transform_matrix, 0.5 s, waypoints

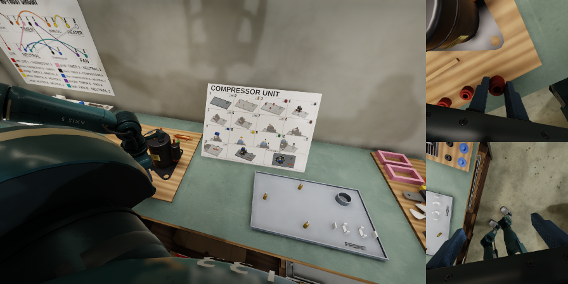R 368 -331 281, -1 0 -100, -57 -82 0, 110. L 232 464 75, 0 0 -100, -29 -96 0, 26. Base. Head 41 41. Camera 93 55 554, 57 49 -66, 65 -76 0
right matrix: 0.823 -0.568 -0.006 0.368 -0.568 -0.823 0.001 -0.331 -0.005 0.003 -1.000 0.281; gripper: 0.110
left matrix: 0.957 -0.290 0.005 0.232 -0.290 -0.957 0.000 0.464 0.005 -0.001 -1.000 0.075; gripper: 0.026
base: 0.000 0.000 0.000
head: 0.707 0.720

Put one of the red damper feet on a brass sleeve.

left matrix: 0.954 -0.300 0.003 0.314 -0.300 -0.954 0.000 0.291 0.003 -0.001 -1.000 0.114; gripper: 0.025
